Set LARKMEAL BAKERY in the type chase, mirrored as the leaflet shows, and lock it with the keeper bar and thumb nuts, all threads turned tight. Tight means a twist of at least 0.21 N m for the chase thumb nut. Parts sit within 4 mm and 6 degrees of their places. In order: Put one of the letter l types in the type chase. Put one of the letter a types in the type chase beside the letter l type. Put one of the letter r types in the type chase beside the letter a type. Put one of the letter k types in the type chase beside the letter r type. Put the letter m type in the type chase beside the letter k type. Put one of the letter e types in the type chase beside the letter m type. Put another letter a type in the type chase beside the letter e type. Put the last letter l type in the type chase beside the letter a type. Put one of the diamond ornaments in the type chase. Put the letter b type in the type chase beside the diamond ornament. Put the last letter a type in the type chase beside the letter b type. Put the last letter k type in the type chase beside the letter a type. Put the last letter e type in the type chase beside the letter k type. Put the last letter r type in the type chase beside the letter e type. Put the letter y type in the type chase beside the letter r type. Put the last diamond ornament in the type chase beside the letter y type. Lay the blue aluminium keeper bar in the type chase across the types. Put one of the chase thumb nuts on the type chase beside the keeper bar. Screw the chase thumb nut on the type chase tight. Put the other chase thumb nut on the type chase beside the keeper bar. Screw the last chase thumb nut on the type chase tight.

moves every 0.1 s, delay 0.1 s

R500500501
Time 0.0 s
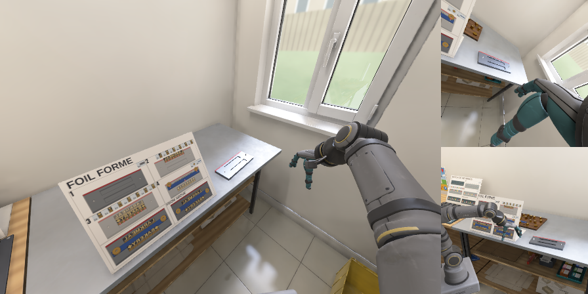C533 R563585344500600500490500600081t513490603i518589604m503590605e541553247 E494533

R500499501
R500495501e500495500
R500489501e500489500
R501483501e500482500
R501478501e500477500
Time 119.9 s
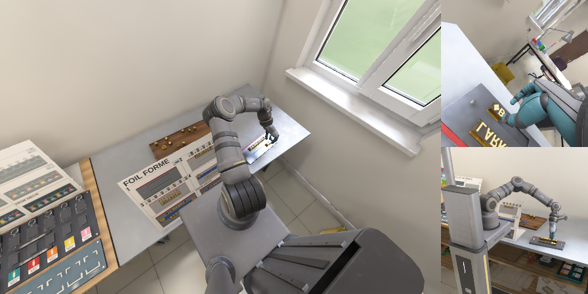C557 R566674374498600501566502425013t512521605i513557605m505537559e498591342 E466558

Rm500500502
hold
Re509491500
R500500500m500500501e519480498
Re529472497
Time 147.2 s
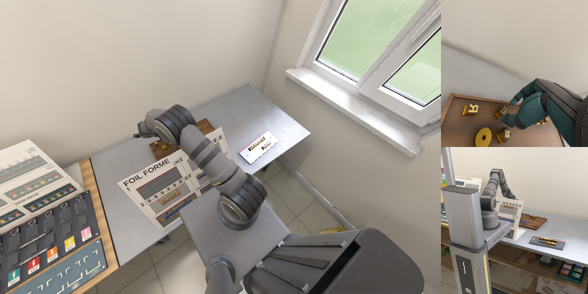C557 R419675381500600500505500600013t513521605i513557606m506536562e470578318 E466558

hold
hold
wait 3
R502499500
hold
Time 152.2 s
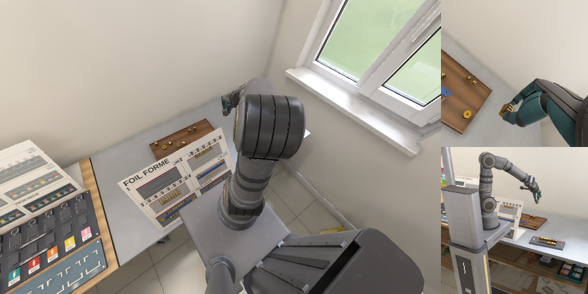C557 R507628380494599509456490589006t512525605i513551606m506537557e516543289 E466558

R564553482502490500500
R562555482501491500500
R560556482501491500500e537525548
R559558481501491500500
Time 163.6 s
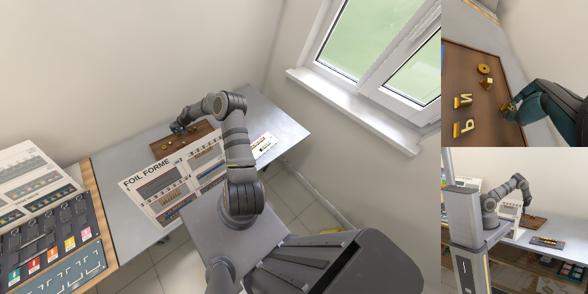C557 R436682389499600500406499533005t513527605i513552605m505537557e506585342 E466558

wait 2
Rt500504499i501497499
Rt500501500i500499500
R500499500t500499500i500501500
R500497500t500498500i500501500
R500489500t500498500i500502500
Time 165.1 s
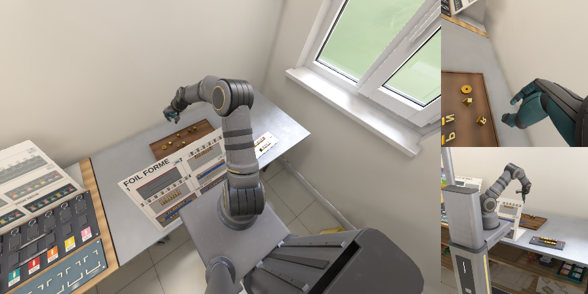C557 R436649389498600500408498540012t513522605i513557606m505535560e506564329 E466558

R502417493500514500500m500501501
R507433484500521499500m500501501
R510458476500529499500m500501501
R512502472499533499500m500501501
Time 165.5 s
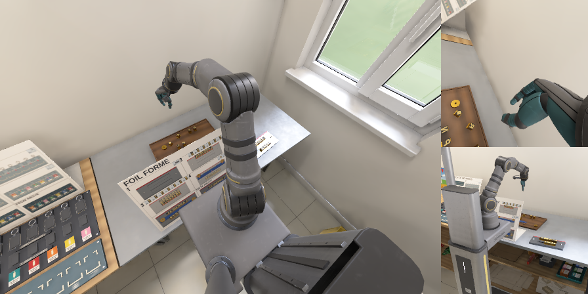C557 R437622387499600500416499554012t512522605i513557606m505536561e505552314 E466558

R511542475499535500500
R508571484499536499500
R503580493499538500500
R497582503500542499500
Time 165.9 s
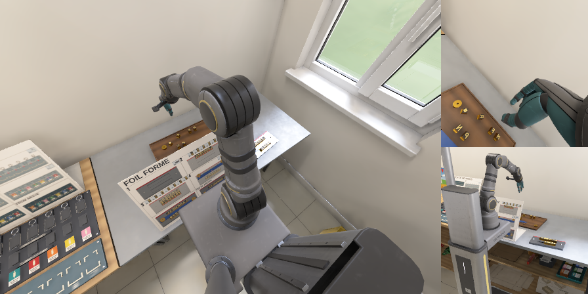C557 R441629378499600499444500583013t513522605i513557606m505537562e501547303 E466558

R493581514501547499500
R489577525502550498500
R487573532502551498500
R489563527502542499500
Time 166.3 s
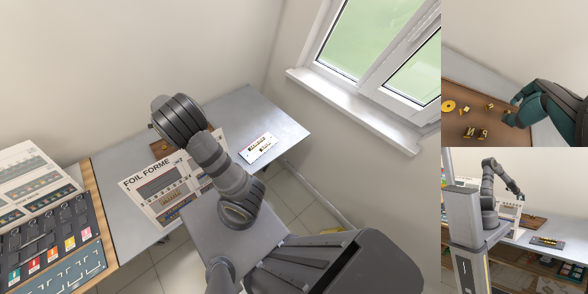C557 R439656381500600498493502600013t512522605i513557606m505537562e476560303 E466558

R492551519501529500500
R496532509501515500500
hold
hold
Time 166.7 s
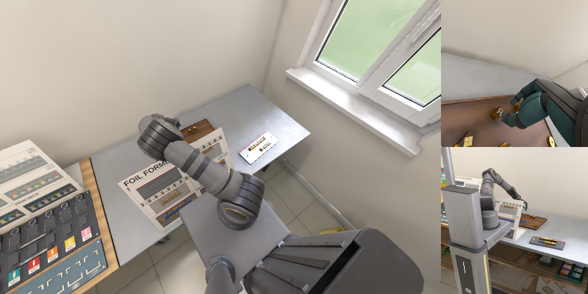C557 R436674388500600500532500595013t512522605i513557606m505537562e462580308 E466558

hold
R501504501
R501508501
R501515501
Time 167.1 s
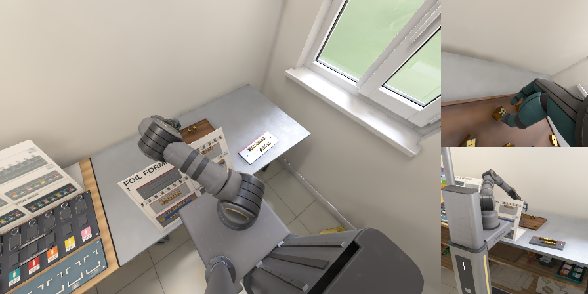C557 R436675389500600500533500594013t512522605i513557606m505537562e461582308 E466558

R500520501
R500519501500500501500
R500515501
R501508500
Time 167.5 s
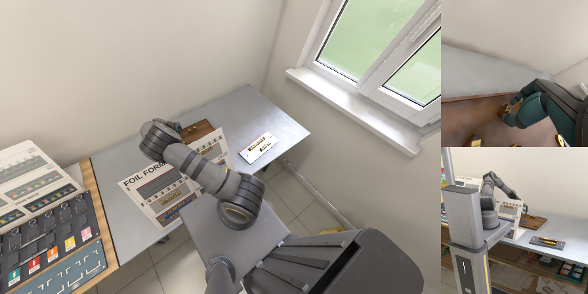C557 R436681389500600500533500594013t512522605i513557606m505537562e460586309 E466558

hold
hold
hold
R501500501t500504500i500497500
Rt500506500i500494500
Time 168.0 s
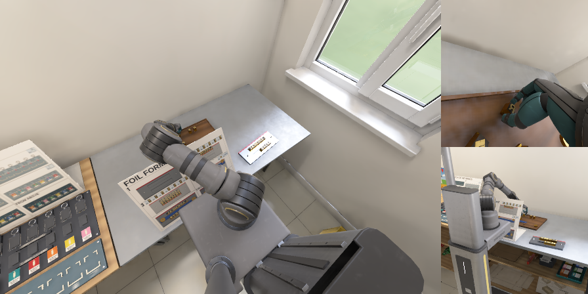C557 R436683389500600500533500594013t513522605i513557606m505537562e459587309 E466558

hold
Rt500506500i500494500
Rt500502499i500497499
Rt501506498i501494498m500500499
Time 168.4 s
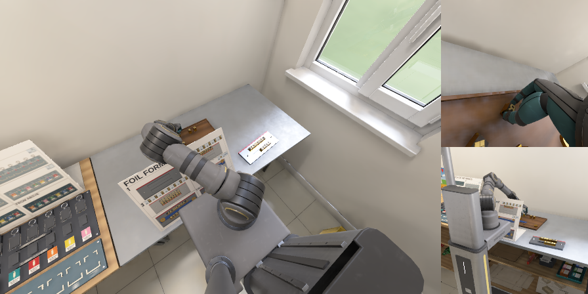C557 R436683389500600500533500594006t513526605i513552606m505537562e459587309 E466558

Rm500500497
Rt501508498i501493498
R500497500t500507499m500500497
R500488500
R502476501500499500500m500500497
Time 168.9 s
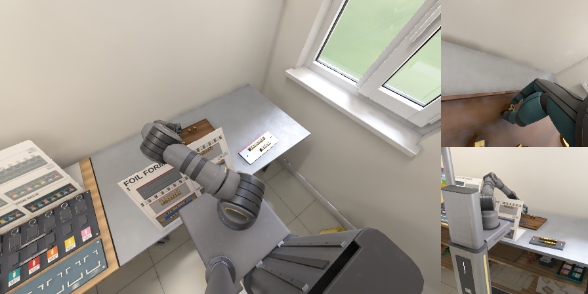C557 R436683389500600500533500594006t513526605i513552605m506537559e459587309 E466558

R509456506501495500500
R519440512501490499500
R531430519502485499500
R539429523502481499500
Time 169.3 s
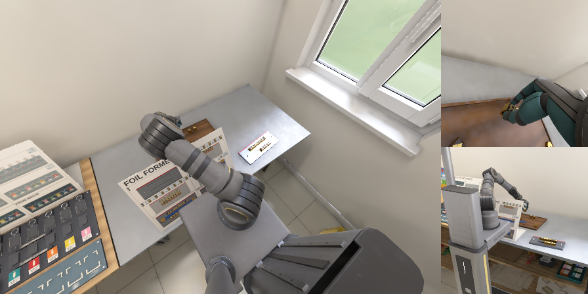C557 R439668391500600501527499596006t512526605i513552605m506537557e463578308 E466558

R544431525502479500500
R547432524502478500500
R550433523503478500500
R553434521503478500500
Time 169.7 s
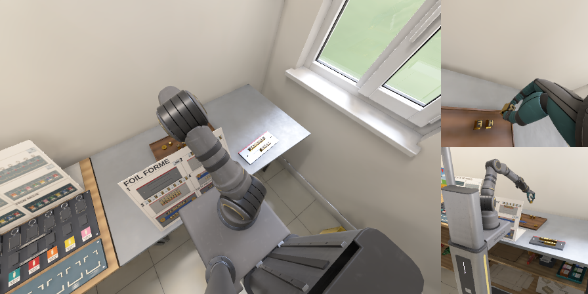C557 R454645399500600504503496600006t512526605i513552605m506537556e479561309 E466558

R556436518503479500500
R560439515503479500500
R566446509503480500500
R571454503502481501500
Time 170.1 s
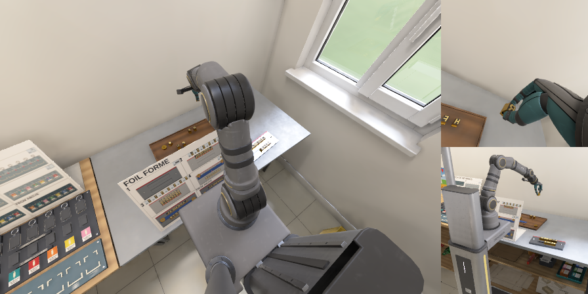C557 R472624405498600507478493597006t512526605i513552605m506537556e502550309 E466558

R576470492501484501500
R577486482501487501500
R576506472501491501500
R572521466500494501500
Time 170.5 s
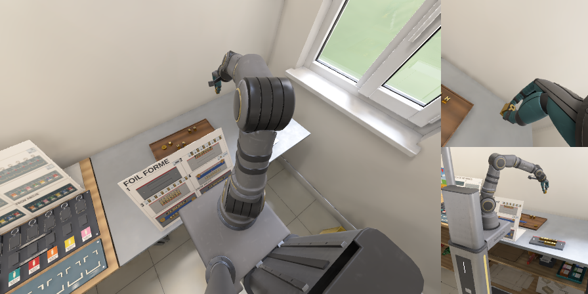C557 R498614403497599509461490592006t512526605i513552605m506537556e516546302 E466558

R567534462500495501500
R562543461500495500500
R558550461500494500500
R554554461500493500500
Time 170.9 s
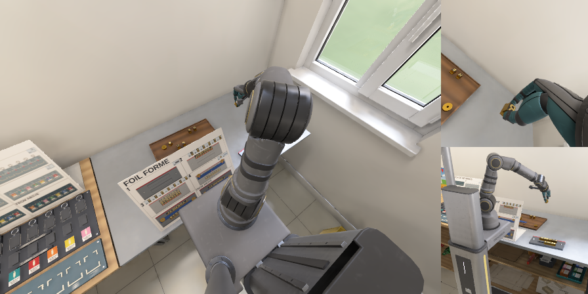C557 R520625390495599510456489589006t512526605i513552605m506537556e521544297 E466558

R550558462500491500500
R546561463501490500500
R543564464501490500500
R540566464501490500500
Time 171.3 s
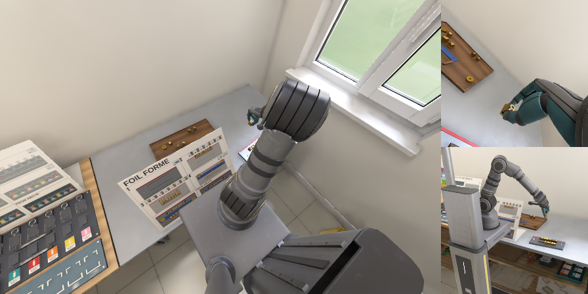C557 R537645377493599510447488584006t512526605i513552605m506537556e530547300 E466558

R537567465501490500500
R533566467501490500500
R525556475500492500500
R516542484500495500500
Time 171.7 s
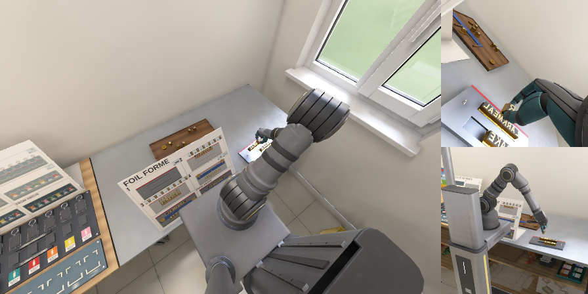C557 R550668366491599511438486577006t512526605i513552605m506537556e547557307 E466558

R507524493
hold
hold
hold
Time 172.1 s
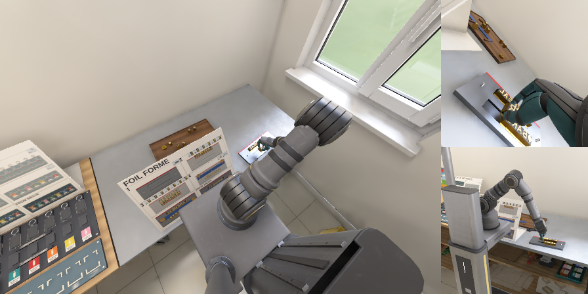C557 R553676363491599511436486575006t512526605i513552605m506537556e555565310 E466558

hold
hold
R499499501
R498499501
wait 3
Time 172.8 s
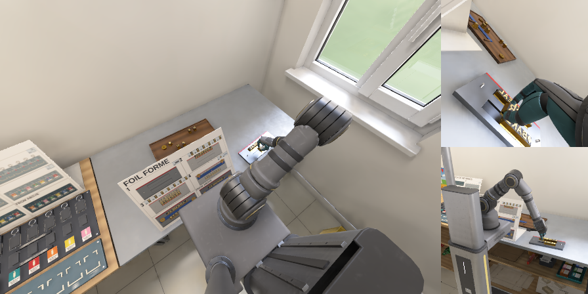C557 R552676363491599510436486575006t512526605i513552605m506537556e554565310 E466558

R500506501499500499500
R499512501498501499500
R500515501
R500513501499501499500
R501508501
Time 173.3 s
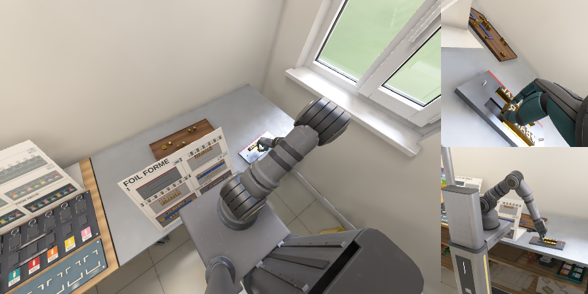C557 R552679363492599509436488576006t512526605i513552605m506537556e555566311 E466558

R501505501
R501502500t501508498i501494499
R501501499
R500501500496500497500
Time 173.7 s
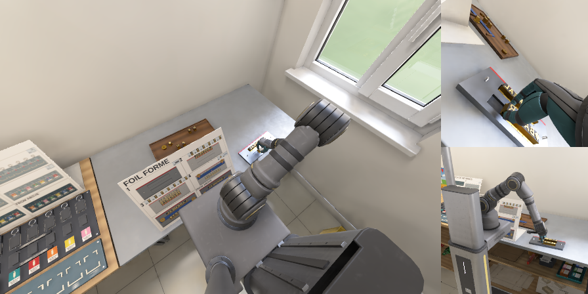C557 R553682363492599509436488576006t512526605i513552606m506537556e556568312 E466558

R498502502493500494500
R498503504491500492500
R498504505492500493500
hold
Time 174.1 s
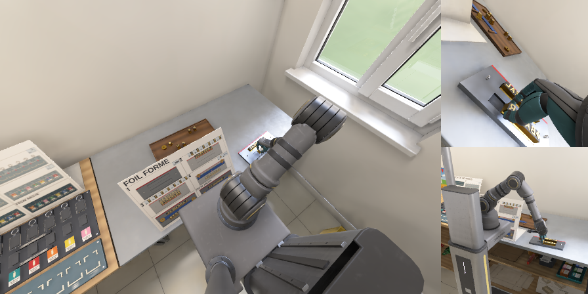C557 R553682363497600503436496577005t512527605i513553606m506537556e554567314 E466558

R500502502
R499501501499500499500
hold
hold
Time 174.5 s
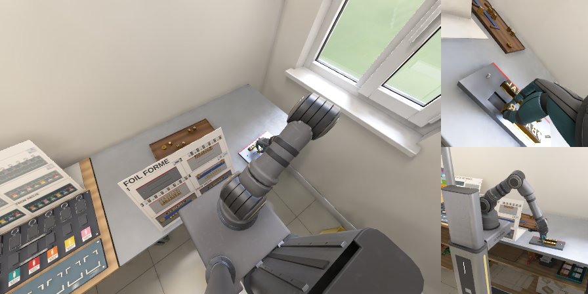C557 R553683364501600499436502577005t513527605i513552606m506537556e552567316 E466558

hold
Rt500503499i500497499
Rt500501500i500501500
R500499500t500499500
R500497500t500499500i500502500
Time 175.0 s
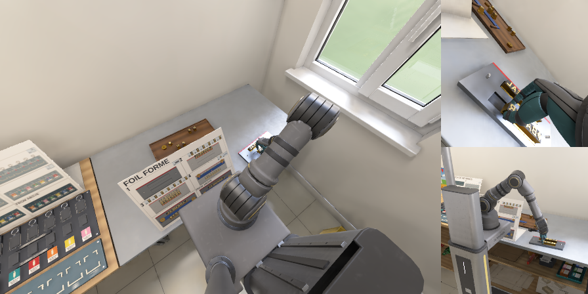C557 R553683364501600498436502577006t512526605i513553606m506537556e552567316 E466558

R500488500t500498500i500502500
R496479503500499500500t500497500i499503500
R479473514500494500500t500495500i500505500m500500502
R458473526500489500500t500497499i500503499m500500504
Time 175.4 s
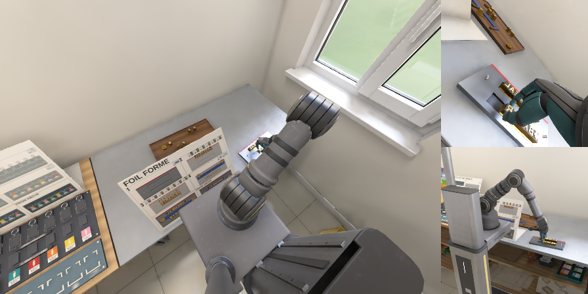C557 R553680364501600498436502577009t512524605i513555606m506537556e550565315 E466558

R438479536500482500500i500501499m500500504
R428486540500478500500m500499503
R423491539500474500500m500500502
R420493535500470501500
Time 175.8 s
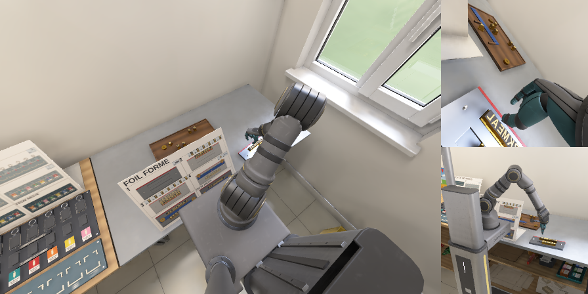C557 R536673374502600499424502564013t512521604i513558605m506537560e541561318 E466558

R418493528501463501500m500500501
R417494519501457501500
R422496506500451501500
R429498494500448500500
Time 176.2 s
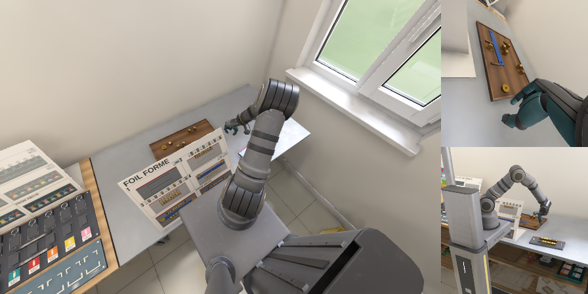C557 R509670384502600500404502529013t512521604i513558605m506536562e531565327 E466558

R437500484500446500500
R442501477500445501500
R447502472500445501500
R450503469499445501500
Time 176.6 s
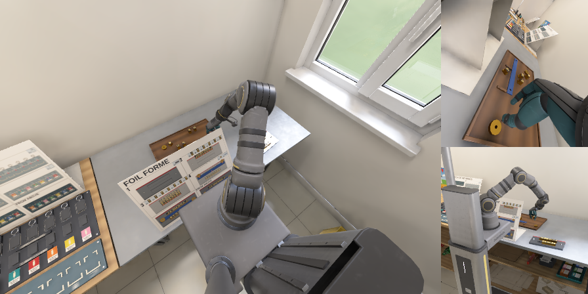C557 R486670380501600501405502468013t512521604i513558605m506536562e521571334 E466558

R453503467500445500500
R454503465499445500500
R456503464500445500500
R459505465499448500500
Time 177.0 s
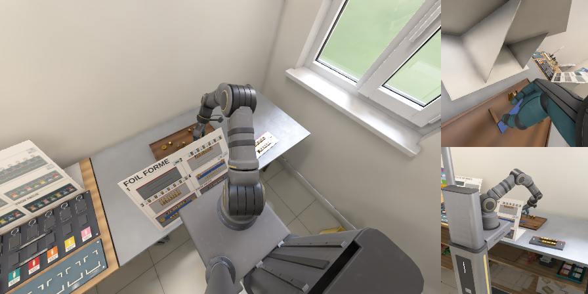C557 R469671369500600501445501417013t512521604i513558605m506536562e509576338 E466558

R467509472499458500500
R477512480499471500500
R488510489500485500500
hold
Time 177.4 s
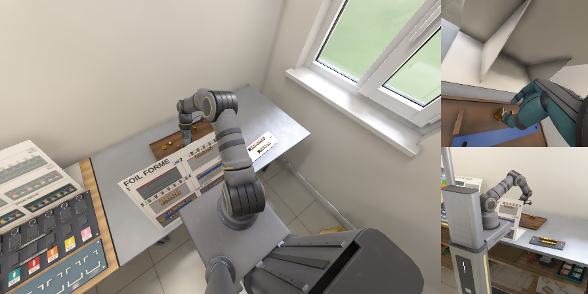C557 R458674359500600500494500400013t512521604i513558605m506536562e498581338 E466558

hold
R501500500500500500500
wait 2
R500503501
R500507501
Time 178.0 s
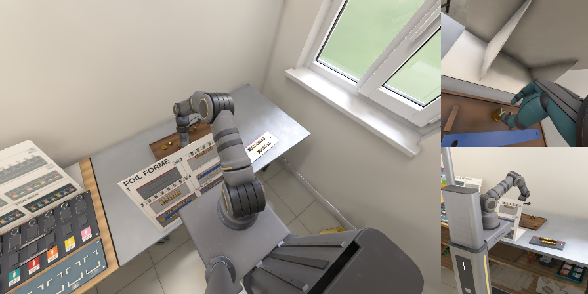C557 R456675358500600500500500400013t512521604i513558605m506536562e496582338 E466558

R500515501
R501520501
R501520501
R501515501
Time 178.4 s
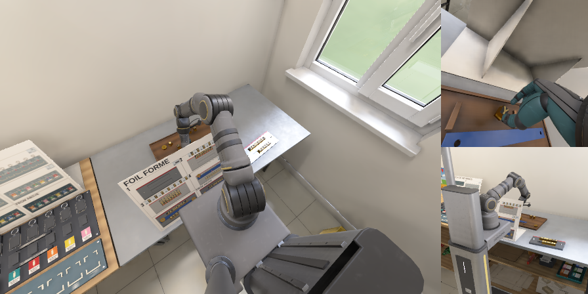C557 R456679358500600500500500400013t512521604i513558605m506536562e495584339 E466558

R500508500
hold
hold
hold
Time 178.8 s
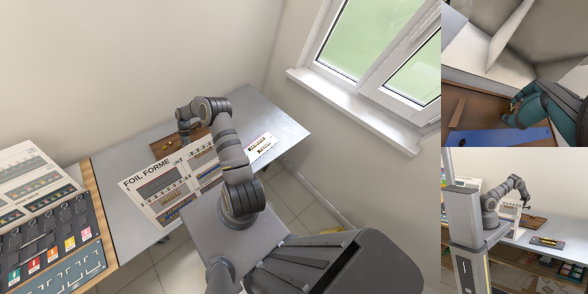C557 R456683358500600500500500400013t512521604i513558605m506536562e495587340 E466558

hold
hold
R501500500
hold
hold
Rt500505500i500495500
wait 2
Rt500504500i500495500
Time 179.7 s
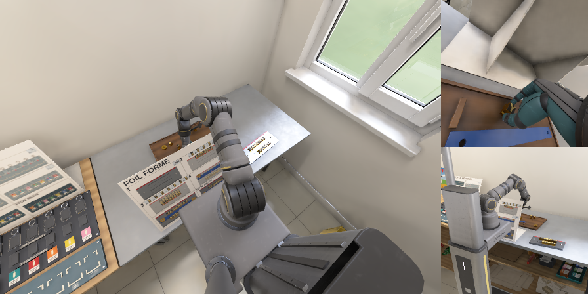C557 R457684358500600500500500400009t512524604i513555605m506536562e495587340 E466558

Rt500499500i500495500
Rt500501500i500498500
Rt501504498i501496498m500500499
R501500500t501506498m500500498
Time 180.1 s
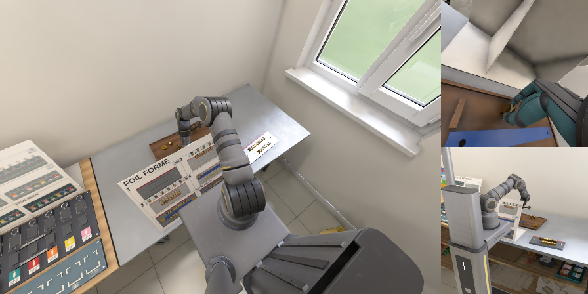C557 R457683358500600500500500400007t512524605i513552606m506536562e495587340 E466558

Rt501507499i501495499m500500497
R501499500
R500493500m500500497
R500484500
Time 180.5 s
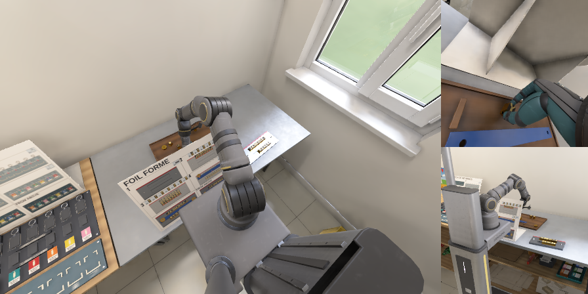C557 R457683358500600500500500400006t513526605i513552606m506536559e495587340 E466558

R508474507500507500500
R522468520499518500500
R540470534498533500500
R553478544497544500500e542489502
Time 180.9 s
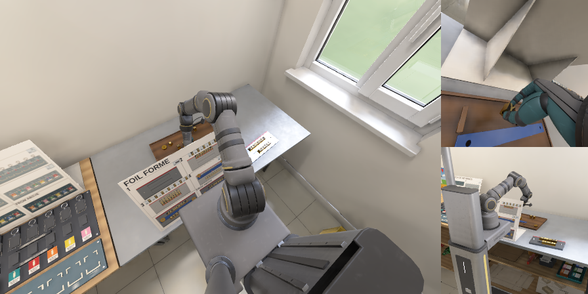C557 R461675361500600500488500401006t513526605i513552606m506536557e498582339 E466558

R561487546497550501500e546493502
R565493545497553501500
R567495538498553502500
R569496530498554502500
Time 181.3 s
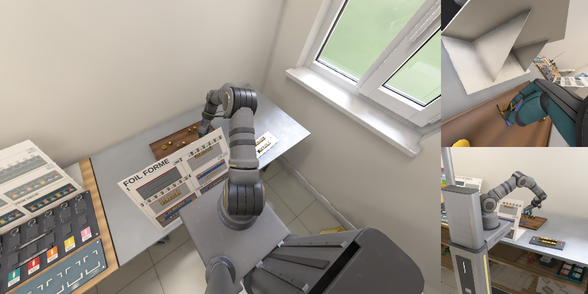C557 R480670376498600497436496423006t513526605i513552606m506536557e513579340 E466558

R570497518499553503500
R572499506500553503500
R573501492500553503500
R575502481500553503500
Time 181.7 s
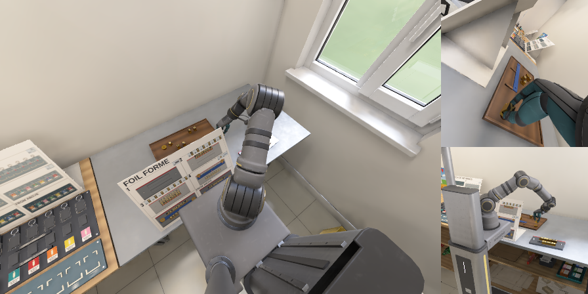C557 R504670382493600498403493476006t513526605i513552606m506536557e529574335 E466558

R575503471500553503500
R575504464501552503500
R572506459501550502500e529480456
R570506456501547502500e525484458
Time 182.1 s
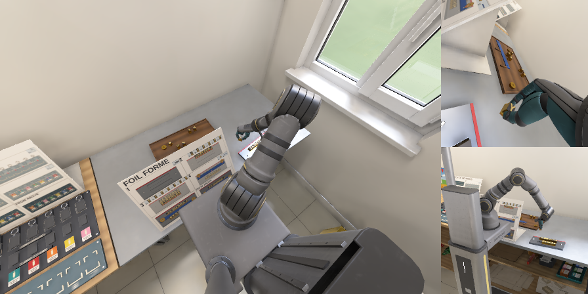C557 R529671373490599504408489537006t513526605i513552606m506536557e543566322 E466558

R559509461501540501500e521491466
R543512471501529501500e519499477
R524513483500517500500
R510509493500507500500
